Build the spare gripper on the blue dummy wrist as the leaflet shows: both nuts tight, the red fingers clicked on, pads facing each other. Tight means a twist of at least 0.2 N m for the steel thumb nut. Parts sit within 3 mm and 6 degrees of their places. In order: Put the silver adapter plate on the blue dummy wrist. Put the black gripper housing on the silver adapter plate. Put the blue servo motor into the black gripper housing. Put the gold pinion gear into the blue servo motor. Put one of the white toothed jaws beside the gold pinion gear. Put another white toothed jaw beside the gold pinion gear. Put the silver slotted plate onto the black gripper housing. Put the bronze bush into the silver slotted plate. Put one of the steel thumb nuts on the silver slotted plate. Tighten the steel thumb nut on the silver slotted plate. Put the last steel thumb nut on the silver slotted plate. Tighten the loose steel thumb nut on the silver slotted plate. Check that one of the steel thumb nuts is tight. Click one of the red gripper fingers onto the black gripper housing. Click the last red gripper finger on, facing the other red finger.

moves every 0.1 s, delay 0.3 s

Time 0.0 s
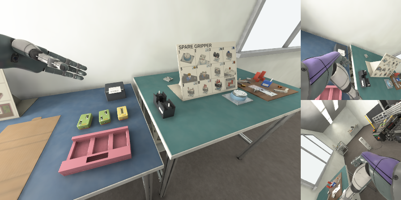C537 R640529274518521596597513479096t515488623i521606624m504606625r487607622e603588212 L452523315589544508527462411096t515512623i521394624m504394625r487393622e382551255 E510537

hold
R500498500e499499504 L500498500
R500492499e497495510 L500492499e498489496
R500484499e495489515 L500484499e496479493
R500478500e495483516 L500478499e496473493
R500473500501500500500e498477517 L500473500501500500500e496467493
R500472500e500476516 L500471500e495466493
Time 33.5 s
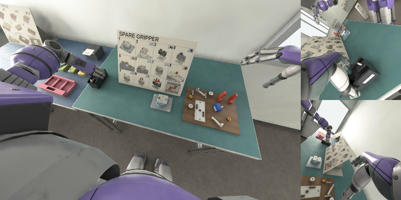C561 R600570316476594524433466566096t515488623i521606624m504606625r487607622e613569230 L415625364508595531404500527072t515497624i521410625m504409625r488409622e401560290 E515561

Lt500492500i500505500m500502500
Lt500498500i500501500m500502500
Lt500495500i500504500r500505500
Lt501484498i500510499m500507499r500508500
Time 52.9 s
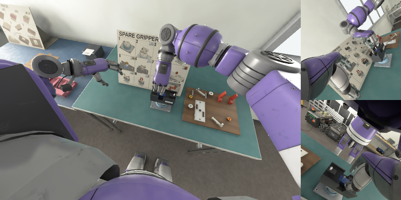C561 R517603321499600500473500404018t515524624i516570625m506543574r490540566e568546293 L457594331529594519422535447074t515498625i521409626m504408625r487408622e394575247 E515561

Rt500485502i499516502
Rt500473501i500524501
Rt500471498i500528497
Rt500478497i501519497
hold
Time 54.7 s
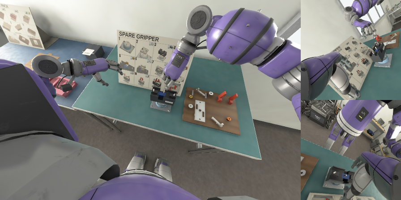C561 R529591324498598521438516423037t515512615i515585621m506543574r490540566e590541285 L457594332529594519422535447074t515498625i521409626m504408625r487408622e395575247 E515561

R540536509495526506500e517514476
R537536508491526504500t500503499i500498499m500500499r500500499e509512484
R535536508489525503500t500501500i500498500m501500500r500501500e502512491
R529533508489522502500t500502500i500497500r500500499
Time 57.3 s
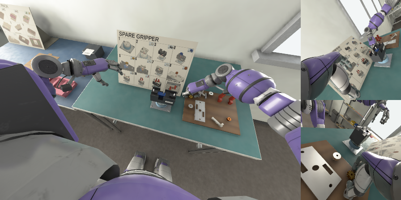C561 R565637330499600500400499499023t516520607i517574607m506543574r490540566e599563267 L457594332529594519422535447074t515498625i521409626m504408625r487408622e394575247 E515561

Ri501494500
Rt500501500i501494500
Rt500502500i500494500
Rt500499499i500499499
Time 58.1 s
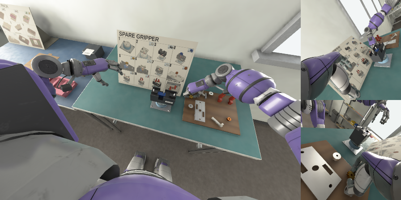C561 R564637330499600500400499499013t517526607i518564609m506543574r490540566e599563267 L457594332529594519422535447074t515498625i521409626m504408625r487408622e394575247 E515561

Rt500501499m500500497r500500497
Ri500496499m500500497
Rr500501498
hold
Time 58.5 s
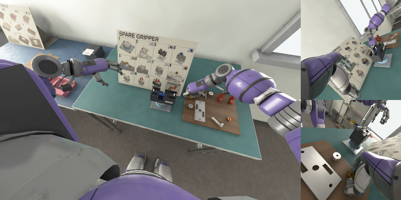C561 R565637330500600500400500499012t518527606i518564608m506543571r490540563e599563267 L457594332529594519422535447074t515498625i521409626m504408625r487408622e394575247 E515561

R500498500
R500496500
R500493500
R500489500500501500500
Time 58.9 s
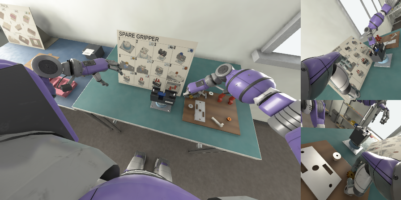C561 R565637330500600500400500499012t518527606i518564608m506543568r490541560e599563267 L457594332529594519422535447074t515498625i521409626m504408625r487408622e394575247 E515561

R499481500500503500500e512488496
R496473499500507500500e516485492
R488464498500515500500e521483485
R479459496500523500500e523481481
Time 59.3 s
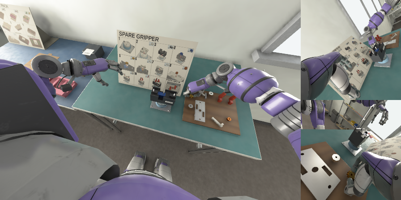C561 R564634330500600500400500499012t518526606i518564608m506543568r490541560e600561266 L457594331529594519422535447074t515498625i521409626m504408625r487408622e394575247 E515561

R469461493499527500500
R462465491499529501500
R456471491500529501500i501496498
R452476490500529501500t499502499
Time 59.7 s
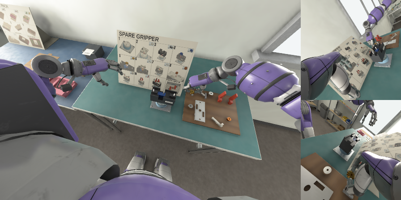C561 R560620330500600500402500519012t518526606i518564608m506543568r490541560e608554261 L457594332529594519422535447074t515498625i521409626m504408625r487408622e394575247 E515561

R450480489499529501500i501495498m500501499
R450483490500529501500t500503499m500501498r500501499
R456490492500525501500t500503499m500501498r500501498
R463496493500521501500m500500498
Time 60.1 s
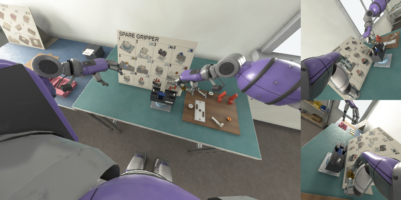C561 R543608326501600500418501557012t518526606i518564608m506543568r490541560e612549259 L457594332529594519422535447074t515498625i521409626m504408625r487408622e394575247 E515561

R474504495500515501500
R484510497501509501500
R493508499
R498503499500501500500t499501498i500496498
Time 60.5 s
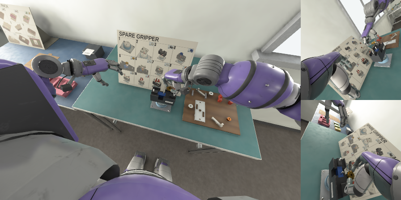C561 R524603322500600499443500582012t518527607i518564608m506545566r490542558e605554266 L457594332529594519422534447074t515498625i521409626m504408625r487408622e394575247 E515561

Rm500500501r500499501
Ri501496498m500500502r500499502
R500501500
R501503501499500498500t500501499m500500502
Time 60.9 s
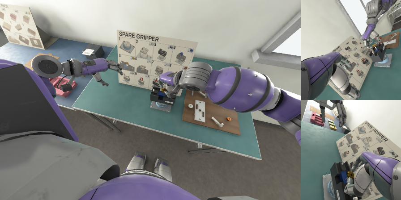C561 R520606321499600500450499587012t518527607i518564608m506544565r490542558e601558268 L457594332529594519422535447074t515498625i521409626m504408625r487408622e394575247 E515561

R501504501498501496500
R501504500498501497500
R500504500
R500504500
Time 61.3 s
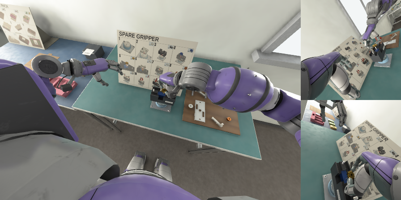C561 R520607321500600499450501587012t517527606i518564608m506544567r490541560e601558268 L457594332529594519422535447074t515498625i521409626m504408625r487408622e394575247 E515561

R500503500
R500504500
R500505500
R500505500
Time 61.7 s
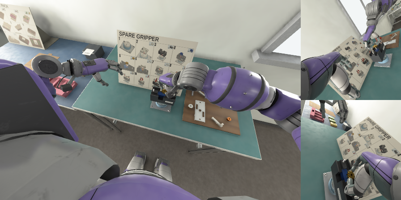C561 R520608321503600498451503587012t517526607i518564608m506544568r490541560e599558269 L457594332529594519422535447074t515498625i521409626m504408625r487408622e394575247 E515561

R500505500
R500505500
R500504500
R500502500
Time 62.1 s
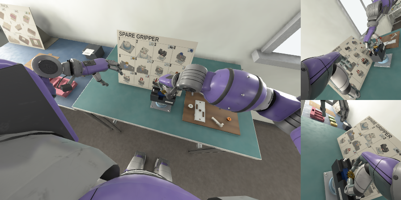C561 R520610321503600498451503587012t517526607i518564608m506544568r490541560e599559269 L457594332529594519422535447074t515498625i521409626m504408625r487408622e394575247 E515561

R500501500
hold
hold
Ri500498499
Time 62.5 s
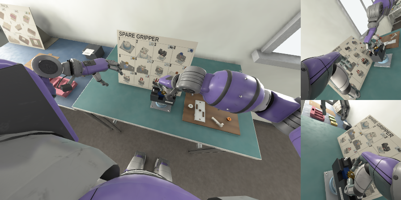C561 R520612321503600498451503587012t517526607i518564608m506544568r490541560e599560268 L457594332529594519422535447074t515498625i521409626m504408625r487408622e394575247 E515561

Rt500501500i500499500
Rt500499500i500501500
Rt500498500i500502500
Rt500497500i500503500
Rt499494500i499508500m500500502r500499502
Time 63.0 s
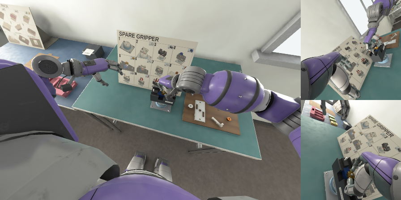C561 R520612321503600498451503587012t517527607i518564608m506544568r490541560e599560268 L457594332529594519422535447074t515498625i521409626m504408625r487408622e394575247 E515561

Ri499508500m500499504r500499504
Rt499497500m500499505r500499505
Ri499503500
Rm500500502r500500502
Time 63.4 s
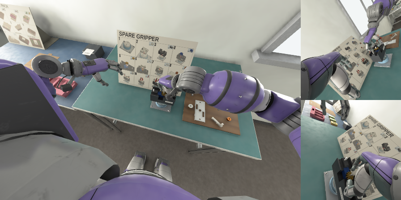C561 R520612321503600498451503587020t517522607i517570608m506544569r490541561e599560268 L457594332529594519422535447074t515498625i521409626m504408625r487408622e394575247 E515561

R500497500r500500501
R500491500i500501500
R500483500m500500501
R500477500e503486507
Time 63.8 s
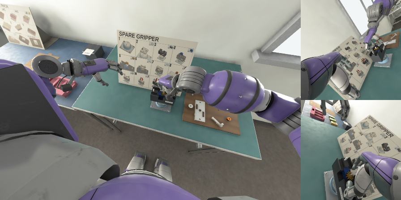C561 R520612321503600498451503587023t516520607i516573608m506543573r490540565e599560268 L457594332529594519422535447074t515498625i521409626m504408625r487408622e394575247 E515561

R500479500i500499500
R500489500
R500497500
hold
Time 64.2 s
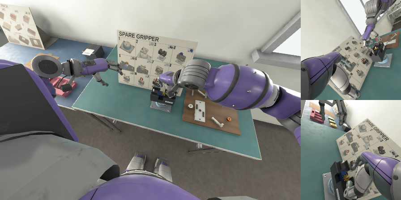C561 R520604321503600498451503587023t516520607i516574608m506543574r490540566e600557270 L457594331529594519422535447074t515498625i521409626m504408625r487408622e394575247 E515561

hold
Rt501500501i500501502
Rt501496508i498508510
Rt502485516i498520516
Rt500474515i499525513
Rt499475508i501519506
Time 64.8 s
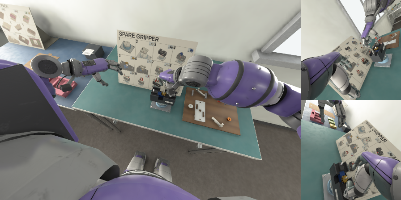C561 R520602321503600498451503587024t517520607i516574610m506543574r490540566e600555270 L457594331529594519422535447074t515498625i521409626m504408625r487408622e394575247 E515561

Rt498484501i501509500
Rt498493499i501505499
Rt499497499
hold
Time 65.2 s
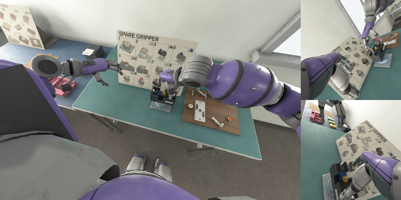C561 R520602321503600498451503587065t517492624i515602625m506543574r490540566e600555270 L457594331529594519422535447074t515498625i521409626m504408625r487408622e394575247 E515561

hold
R510492503505499498500t500506502i500498501
R521486506511497496500t499512501i499492501
R535489511515496495500t499515501i499488501
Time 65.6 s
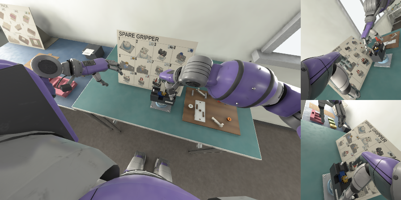C561 R520602321503600498451503587071t515488623i516604624m506543574r490540566e600555270 L457594331529594519422535447074t515498625i521409626m504408625r487408622e394575247 E515561

R547497514517496495500t500511500i500488500
R554504517516496494500t500510500i500489500
R556509518513496493500t500512500i500488500
R557512519509497493500t500512500i500488500e519488472
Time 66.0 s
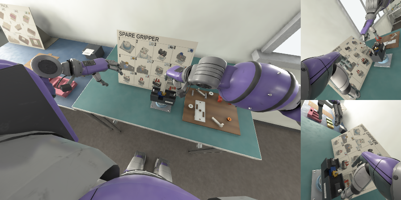C561 R531598325508599514447492585052t515501625i515594626m506543574r490540566e606553265 L457594331529594519422535447074t515498625i521409626m504408625r487408622e394575247 E515561

R557515519504497493500t500510500i500488500
R554517520499496494500t500509500i500488500
R548520518496496495500t500508500i500489500
R540523516494497495500t500509500i500494500
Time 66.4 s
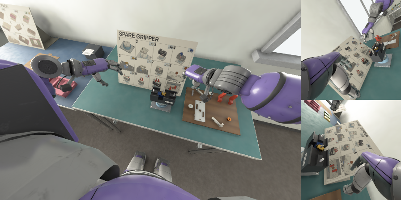C561 R555602333516594531442484580031t515515625i515579625m506543574r490540566e616549251 L457594331529594519422535447074t515498625i521409626m504408625r487408622e394575247 E515561

R529525512493498496500t500501499i500496499
R517525507494498497500t501506498i501492498m500500497r500500498
R509522504495498497500t500501500i500499500m500501500r500500501
R503513501t500505500i500497500m500500499r500500499
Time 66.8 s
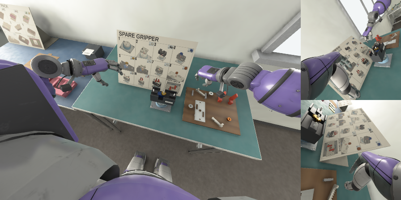C561 R573611340522594526437493577015t515525625i515567626m506543574r490540566e618545250 L457594331529594519422535447074t515498625i521409626m504408625r487408622e394575247 E515561

Rt500505499i500497499m500500497r500500497
Rt500500501i500502500m500500501r500500501
R500500500t500498501r500500502
R500502500499500500500m500500502
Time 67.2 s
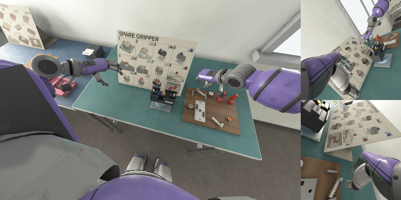C561 R577618341524595521435500576010t515528624i516563625m506543573r490540565e616545253 L457594331529594519422535447074t515498625i521409626m504408625r487408622e394575247 E515561

R501510501t500499500i499502501m500500501
R501518501
R501522500
R501520500t500504500i500497500e495507504
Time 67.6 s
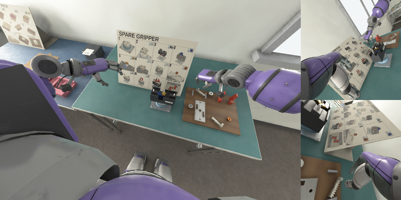C561 R577619341524595520435500576012t515528625i516566625m506544574r490540566e616546254 L457594331529594519422535447074t515498625i521409626m504408625r487408622e394575247 E515561

R500516500t500506500i501494500
R500511500i501494500
R500507499t500505500i501494500
Rt500505500i501494500
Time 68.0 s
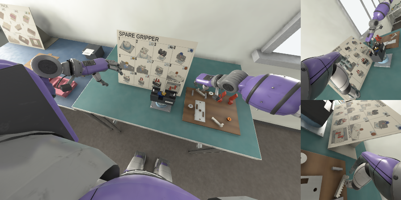C561 R578628341524595520435501576010t515529625i515565626m507543574r490540566e614549255 L457594331529594519422535447074t515498625i521409626m504408625r487408622e394575247 E515561

Rt500505500i501494500
Rt500505500i500494500
Rt500502499i500497499
Rt501506498i501493497m500500499r500500499
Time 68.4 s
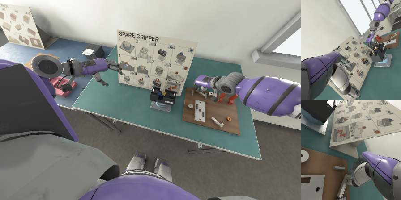C561 R578630341524595520435501576000t515536625i516558626m506543574r490540566e613550256 L457594332529594519422535447074t515498625i521409626m504408625r487408622e394575247 E515561

Rt501511496i502488495m500500497r500500497
Rt501515495i502489495
Rt501516494i502490495m500500497r500500497
Rt501515495m500500497r500500497
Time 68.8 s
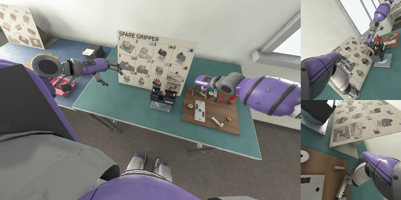C561 R578630341524595520435500576000t515535625i516554626m506543574r490540565e613550256 L457594331529594519422535447074t515498625i521409626m504408625r487408622e394575247 E515561

Rm500500497
R500496500t501512496i502487495m500500497r500500497
R499491500
R492484498500499500500m500500497r500501497
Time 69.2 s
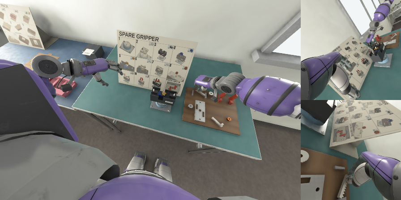C561 R578630341524595520435500576000t515538624i517555626m507544570r490540561e613550256 L457594332529594519422535447074t515498625i521409626m504408625r487408622e394575247 E515561

R483478494500497500500
R471473489500493499500m500500497r500501498
R462471486499490499500
R453468483499487499500
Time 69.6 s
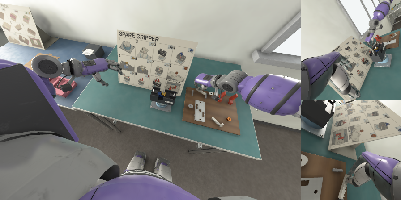C561 R575625341524595520434500575000t515538624i517555626m507544566r490541558e614549255 L457594331529594519422535447074t515498625i521409626m504408625r487408622e394575247 E515561

R449468481498486499500t502512496m500501498r500501499e497486512
R447469480498486498500e494487517
R446469480499486498500e491489520
R444471479499486499500e487491523
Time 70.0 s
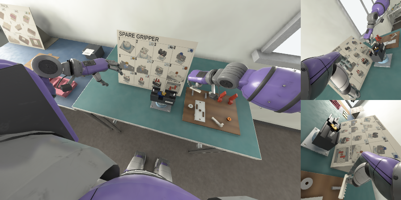C561 R559613335522595523424502564000t515538624i517555626m507544564r490542557e615545256 L457594332529594519422535447074t515498625i521409626m504408625r487408622e394575247 E515561

R445473480499486499500
R445478480499486499500
R447486481499487499500
R455497483500489499500
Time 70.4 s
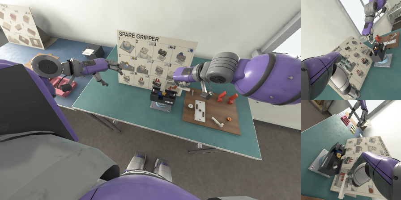C561 R536600327519595526412505548000t515538624i517555626m507545562r490542556e612541263 L457594332529594519422535447074t515498625i521409626m504408625r487408622e394575247 E515561

R465509487500491499500
R480517492499494499500
R491518496500497500500
R497513498
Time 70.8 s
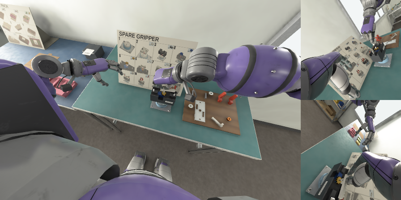C561 R516596319517594529406507532000t515538624i517555626m507545562r490542556e602540274 L457594332529594519422534447074t515498625i521409626m504408625r487408622e394575247 E515561

hold
hold
hold
R502501500502501503500t503512496r500501500
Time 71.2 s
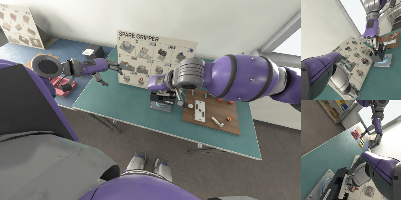C561 R512602318516594529404507528000t515538624i517555626m507545562r490542556e598544277 L457594332529594519422534447074t515498625i521409626m504408625r487408622e394575247 E515561

R504502499505503506500
R505502498506504507500
R504501497506503507500e510509486
R502501499504502504500e507505491
hold
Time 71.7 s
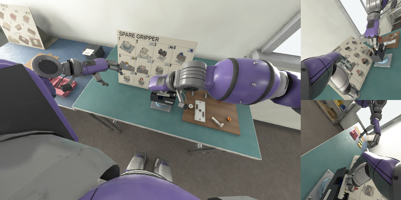C561 R513602318512594532405502530000t516538624i517555626m507545562r490543556e601547274 L457594332529594519422535447074t515498625i521409626m504408625r487408622e394575247 E515561

R500500500
hold
hold
hold
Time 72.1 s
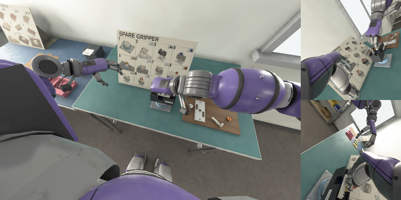C561 R513603317508592537406495533000t516538624i517555626m507545562r490543556e603549270 L457594332529594519422535447074t515498625i521409626m504408625r487408622e394575247 E515561

R500501501499499500500
R499501501498497500500
R499502501
R500503500
R500503500
R500503500
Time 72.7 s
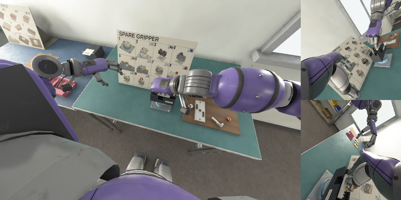C561 R513603317507593536405495531000t516538624i517555626m507545562r490543556e603549271 L457594332529594519422535447074t515498625i521409626m504408625r487408622e394575247 E515561

R500503500
R500503500
R500503500
R500504500
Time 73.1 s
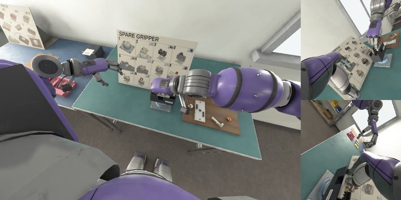C561 R513604317507593536405495531000t516538624i517555626m507545562r490543556e603549271 L457594332529594519422535447074t515498625i521409626m504408625r487408622e394575247 E515561

R500504500
R500503500
R500502500
hold
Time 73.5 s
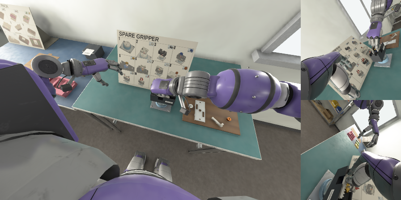C561 R513606317507593536405495531000t516538624i517555626m507545562r490543556e603550270 L457594332529594519422535447074t515498625i521409626m504408625r487408622e394575247 E515561

hold
Rt501506498i500493497
Rt501500500i500499500
Rt500499500i500501500
Rt501498500i501501500
Rt500498500i500502500
Rt501497500i500503500
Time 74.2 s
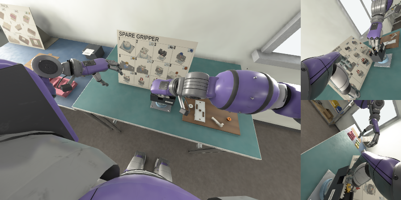C561 R513607317507593536405495531000t515537624i517557626m507545562r490543556e603550270 L457594332529594519422535447074t515498625i521409626m504408625r487408622e394575247 E515561

Rt501491500i499508499m500499504r500498504
Rt500490500i498506499r500499505
Rt500490500m500499508r500499505
Rt500493501m500500505r500499505
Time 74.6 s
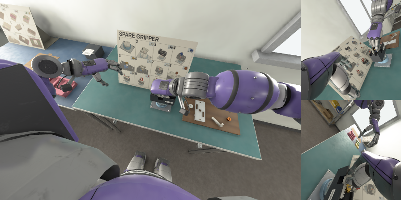C561 R513607317507593536405496531002t515535624i517559626m507545563r490543556e603550270 L457594332529594519422535447074t515498625i521409626m504408625r487408622e394575247 E515561

R500497500r500499505
R500490500m500500502r500499504
R500482500t501502500m500499503
R500477500t500505500m500500502
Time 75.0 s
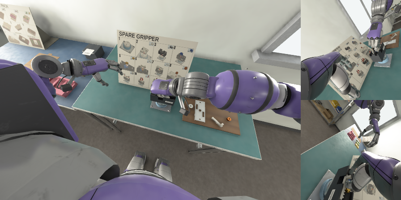C561 R513607317507593536405496531014t514525624i515565625m507543570r490541563e603550270 L457594332529594519422535447074t515498625i521409626m504408625r487408622e394575247 E515561

R500479500t500505500m500500502
R500490500
Rt500502500m499501502
hold
